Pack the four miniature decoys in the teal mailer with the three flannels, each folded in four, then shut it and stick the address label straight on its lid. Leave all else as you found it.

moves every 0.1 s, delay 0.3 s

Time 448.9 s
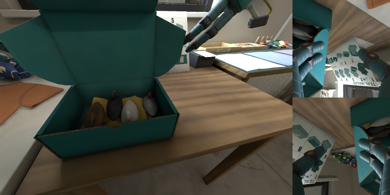C538 R528511328438575523470504405058t500463646i512536647m488539647e626457274 L426510307547575546433496574057t500537645i512465646m488460647e364448216 E488538

Rm500499500
R499501499 L501500499m500501499
R498501497m500499500 L503500498
R497501496m500499500 L504500498
R496501495 L505500497m500499501
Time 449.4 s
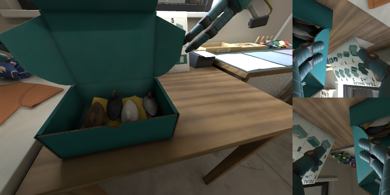C538 R528511328438575523470504405057t500463646i512536647m488539647e626457274 L427510306547575546433496574057t500537645i512465646m488462647e364448216 E488538

R496501494 L506501497
R496501495 L506501497m500499501
R496501495 L505501498
R495500495 L506500498
R495500495 L506500498
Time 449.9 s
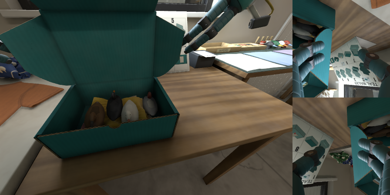C538 R526511326438575523470504405056t500463646i512536647m488536646e626457274 L429510305547575546433496574056t500537645i512465646m488463646e364447216 E488538

R495500496 L506500498m500500501
R495501496m500502501 L506501498
R495501496 L506501498
R495500496 L506500499m500499499
R495500496 L506500499m500499499
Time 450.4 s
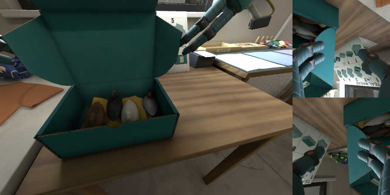C538 R524511323438575523470504405056t500463646i512536647m488535646e625457275 L432510304547575546433497574056t500537645i512465646m488464647e364447216 E488538

R496500497 L506500499
R496500497m500501500 L505500499
R497500498 L504500500m500498500
R497500498 L503500500
Lm500498500
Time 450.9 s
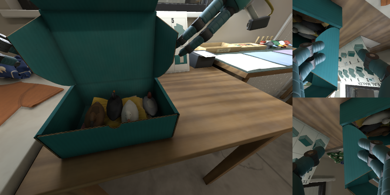C538 R522511321438575523470504405056t500463646i512536647m488536647e625458276 L435510303547575546433497574055t500537645i512465646m488465647e364448217 E488538

Rm500502500 Lm500498500
Rm500502499
Lm500497500
hold
Rm500503500 L501500500499502500500e500497502
R499500500 L502501501499504499500
R498500500500499500500 L504501503499507499500
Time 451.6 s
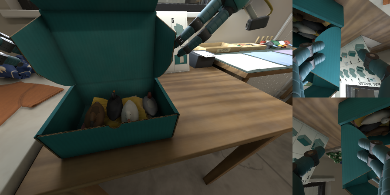C538 R521511320438575523470504405056t500463646i512536647m488535646e624459276 L436510303547575546433496574055t500537645i512465646m488464646e364448218 E488538

R497500499500498500500 L504501503499509498500
R497500499501498500500m500503501 L504501503498509498500
R497500499501498500500 L504501503498509498500
R497501499500498500500 L505501504498509498500m500498501
R497501499500498500500 L505501504498509498500
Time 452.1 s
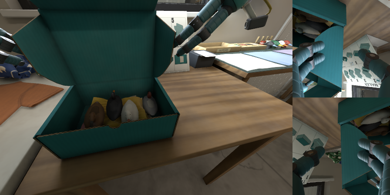C538 R520511320438575522471504404056t500463646i512536647m488536646e624459277 L437510303553575540441499580056t500537645i512465646m488464646e364449220 E488538

R497501499500498500500 L505501503498509498500
R497500499501498500500 L504501503498510498500
R497500499501498500500 L505501503498510498500m500499500
R497500500501498500500 L505501503498509498500
R497500500500498500500m500501500 L505501503498509498500
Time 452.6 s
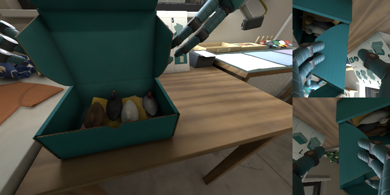C538 R518511320437575520475505403056t500463646i512536647m488537647e623460278 L440511305561574528455504589056t500537645i512465646m488463647e365453226 E488538

R497500500500498500500 L505501504498509498500
R497500500 L505501504498509498500
R497500500501498500500 L505501503499509498500
R496500499 L505502503499509498500
R496500500501498500500 L505502503498509498500m500499500
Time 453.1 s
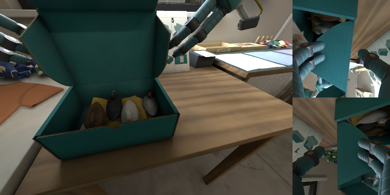C538 R517511320436575518479506402056t500463646i512536647m488536647e622461279 L442511306568573513473508596056t500537645i512465646m488464647e367457233 E488538

R497500500500498500500 L505501503498509498500
R497500500500498500500 L506501503498509498500
R497500500501498500500 L506501503498509498500
R497500500501498500500 L506501503498509498500
R497500500 L505501502498509498500
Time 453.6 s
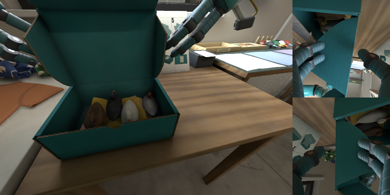C538 R515511319435575517482507402056t500463646i512536647m488536646e621462280 L445512307571570499490512599056t500537645i512465646m488464647e370462241 E488538

R497501499500498500500m500501501 L505501502498509498500
R497501500 L505501502498509498500
R497500500500498500500 L505501502498509498500m500501500
R498500501501498500500 L504501502499508499500m500501500
Rm500501500 L504501502499507499500
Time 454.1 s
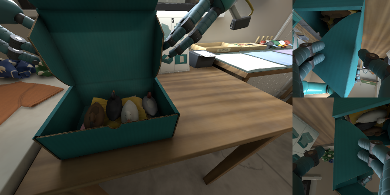C538 R514511319435574515486508401056t500463646i512536647m488536646e620463281 L448512308572567484508516598056t500537645i512465646m488463647e375466249 E488538

R499500500500499500500 L503501501499506499500
L502501501499504499500
Lm500502500
hold
hold
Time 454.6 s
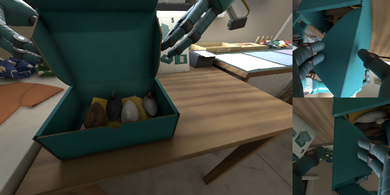C538 R513511319435574513489508401056t500463646i512536647m488536647e620463282 L450512309571564471523518596056t500537645i512465646m488463647e380469256 E488538

R500501499 L500501499502500501500
R500502497 L501501497503500501500m500503500
R501504495 L501501495505500501500
R501505494m500502500 L502501495506499501500
R501505494 L502502495507499501500
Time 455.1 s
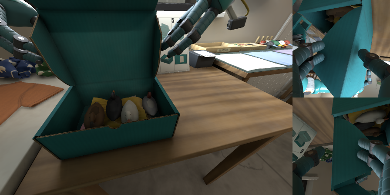C538 R513511319434574513489508401056t500463646i512536647m488536647e620464282 L450513309570565470524517595056t500537645i512465646m488463647e381469257 E488538

R501504494 L502502494507500501500e493494490
R501505494 L501502494507500502500
R501505495 L501502494507500502500
R501506495 L501504494506500501500
R501505495m500502500 L501503494507500501500
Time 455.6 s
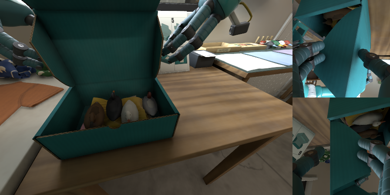C538 R513513316434574513489508401056t500463646i512536647m488535647e621464281 L450513306569569478524507597056t500537645i512465646m488465647e377467252 E488538

R501506495 L501503494507500502500
R501506495 L502503494506500502500t500499500
R501506495 L502504494506500502500
R501506495 L502504494507500501500t500498500m500500501
R501505496 L501503495506500501500t500498501
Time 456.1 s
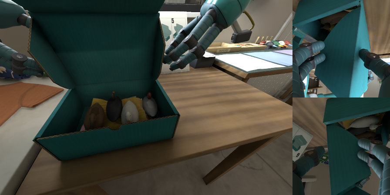C538 R514517314434574513489508401056t500463646i512536647m488536646e622465280 L451515303567573487524495597056t500538645i512465646m488465647e374465246 E488538

R500504496m500501500 L501503495505500501500t500497501
R500504497 L502503496504500501500m500501500
R500503498 L501503497503500501500m500501499
Lt500497500
hold
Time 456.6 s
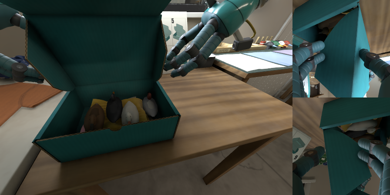C538 R515520311434574513489508401056t500463646i512536647m488536646e622465279 L451517301565576496524484596057t500538646i512465646m488464647e371464242 E488538

Lt500496499
hold
R500500500 Lt500496499
R500501500501499499500m500500501 L501502499500500500500m500502499
R500502500501498499500 L501503498502500501500m500503500
R499503499500497499500 L501503497503500501500t500496500
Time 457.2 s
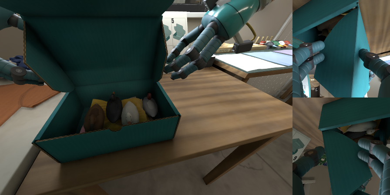C538 R515520311434574513489508401056t500463646i512536647m488537646e623466278 L451517300565576498524481595057t500538646i512465646m488463647e370464241 E488538

R499504499500497499500 L501504496504500501500m500503500
R498505499500497499500 L501505496504500501500
R498505499500497498500 L501505496504500501500
R499505499500497498500 L501505497504500501500
R499504499501496498500 L501505496504500502500m500503500
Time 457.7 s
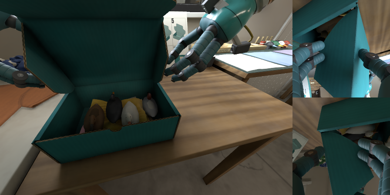C538 R514522310435576511494509401056t500463646i512536647m488536647e622466279 L452518300564577503524476594056t500537646i512465646m488464647e369464239 E488538

R499504499501497498500 L501505496504500502500
R499503500501497498500m500500499 L501504497503500501500
R499502500 L500504498502500500500
R499501500500499499500 L500503498502500500500
Lm500502500
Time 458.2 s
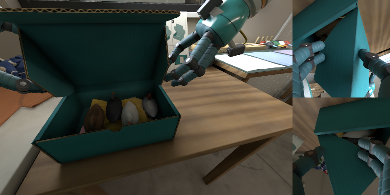C538 R514524309438578507501510400056t500463646i512536647m488536647e620468281 L452520298562578510525469592055t500537646i512465646m488464647e368463236 E488538

R500500500m500499500
L501503499499500501500m500501500
hold
L500502499
hold
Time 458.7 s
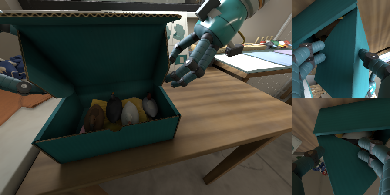C538 R514525309438579506502510401056t500463646i512536647m488536646e620469282 L452520298562577512525466591055t500537646i512465646m488465647e367463234 E488538

R500501500 L501503499500500500500t500496499
R500503499 L501504497502500501500
R500505498m500499501 L501506496504500502500
R500506497 L501506495506500502500m500501500
R500506497 L501507495506500502500
R500506498 L500507496506500502500m500500499
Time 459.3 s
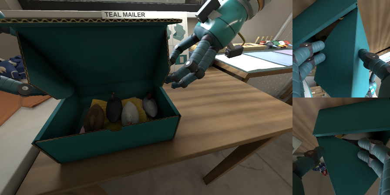C538 R514526309438579506502510401056t500463646i512536647m488536646e620469281 L452521297562578514525464590055t500537645i512465646m488465647e367463234 E488538

R500506498 L500507496506500501500m500500499
R500507498 L501507496506500501500t500497500m500501500
R500507498 L501507496506500502500m500500501
R500506499m500500499 L501507496506500502500
R500505499 L500507496506500502500
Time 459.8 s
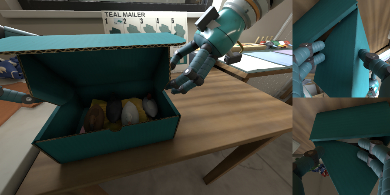C538 R514529308438579506502510401056t500463646i512536647m488535647e620470281 L453523295560577524526453584056t500537645i512465646m488464646e366462230 E488538

R500505499m500501499 L500506497505500501500
R500504499 L500505498503500501500m500501500
R500503500e500498501 L500504498502499501500t500496501
L500503499e500498501
hold
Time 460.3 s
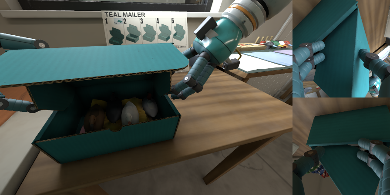C538 R514532307438579506502510401055t500463646i512536647m488535646e620472281 L453525294558575532528445579056t500537645i512465646m488464647e365462227 E488538

Rm500501501 Lt500496500
Rm500502501
L500502500499501501500
R501500500 L500502501499502502500t500496499m500502499
R503500501 L499502501498504504500
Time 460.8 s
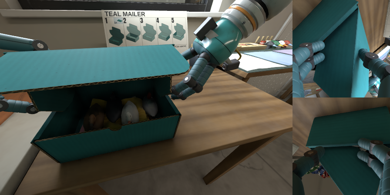C538 R514532307438579506502510401056t500463646i512536647m488536646e620471281 L453525294557574534527443578056t500537646i512465646m488463647e365461227 E488538

R505500501 L498501501498505506500
R506500501 L498501501498506506500
R506499501 L498500501497507506500m500502500
R506499502t500496500i500504500m500505500 L499501501495507506500
R505498503497499500500t500487500i500513500m500512500 L499502500495506505500
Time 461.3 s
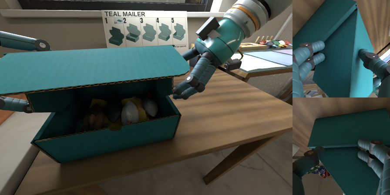C538 R516532308438579506502510401056t500463646i512536647m488536647e621470280 L452525294555578530536446576056t500537646i512465646m488464646e365461229 E488538

R504498503494499499500t500479500i500521500m500520500 L499503498494504504500m500500501
R503497504492499499500t500476500i500526500m500525500 L500504497494503502500
R503496505490498499500t500478500i500518500 L500505497494502501500m500499500
R503495506489498499500i500514499m500514499 L500505497495501501500
R503495506489497498500t500494499 L500505498496501501500
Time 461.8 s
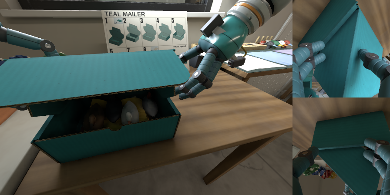C538 R518531309439579501503504400085t500449646i512550647m488551647e622469280 L452525293551584518547455576055t500537645i512465646m488465647e367461234 E488538

R503495506489497498500t500497500 Lt500497500
R502495506488498499500i500502500
R503496505488498499500t500499500
R502496506489498498500
R501495506489498498500
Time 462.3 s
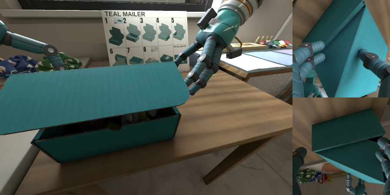C538 R520528311441579483508484402120t500431646i512568646m488568647e618470283 L452526292551585513549459577055t500536645i512465646m488464646e368461236 E488538

R499496506489498498500e486503512 Lt500498500
R497496506489498499500e484503513
R495496507489497499500
R493497507489498498500
R490497507489498498500
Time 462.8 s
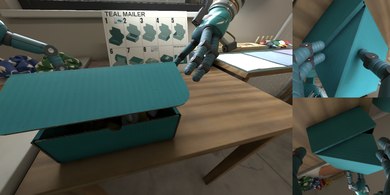C538 R521526314444575464510463408121t500431646i512569647m488568647e612473288 L452526292551585513549459577055t500537645i512465646m488464646e368462236 E488538

R489497507489498498500
R488497507489498498500
R487496507489498499500
R486497507489498499500
R482498506490498498500 Lt500499500
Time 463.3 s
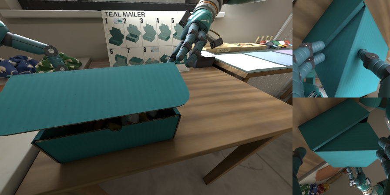C538 R516524317448567447512444418121t500431646i512569647m488568647e601476296 L452526292551585513549459577055t500537645i512465646m488464646e368462236 E488538

R478498503491498498500
R475499500494499499500e474502509
R475500497
R475500495
R476501495500500500500
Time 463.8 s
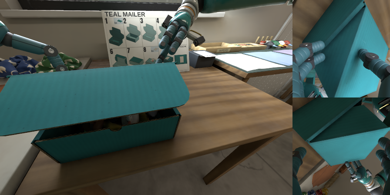C538 R507522319452556433514429431121t500431646i512569647m488568647e586480303 L452526292551585513549459577055t500537645i512465646m488464646e368462236 E488538

R475501495 Lt500499501
R475502495
R476503494
R476505494e483501503 L500502500
R478505495
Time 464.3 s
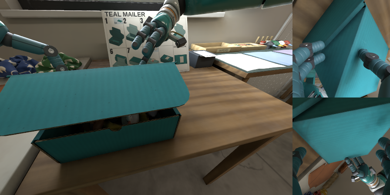C538 R493523317452556432514429431121t500431646i512569647m488568647e576482305 L452526292551585513549459577056t500537646i512465646m488464646e368462236 E488538

R481505496
R486505497
R490503498
R495501499
hold
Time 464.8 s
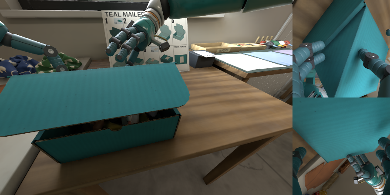C538 R482525314452556432514429431121t500431646i512569647m488568647e568483306 L452526292551585513549459577056t500537646i512465646m488464646e368462236 E488538

Lt500499499
hold
Rt500503500i500497500m500497500
R501502499t500505501i500496501m500496501
R502503498501500500500t500502500i500498500m500498500
R503504498t500505501i500497501m500496501
R504505498501500501500t500498500i500501500m500501500
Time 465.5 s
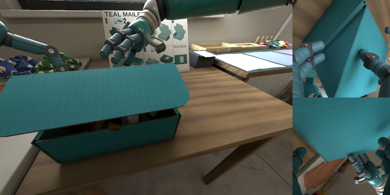C538 R480526314452556433514429431118t500432646i512567647m488567647e566484306 L452527292551585513549459577056t500537645i512465646m488464646e368462236 E488538

R504506498501500501500t500503501i500497501m500497501
R504505497501500500500t500498499i500501499m500502499 Lt500498501
R502503498 L499500501
R501503498m500502499 L499499502
L499498503
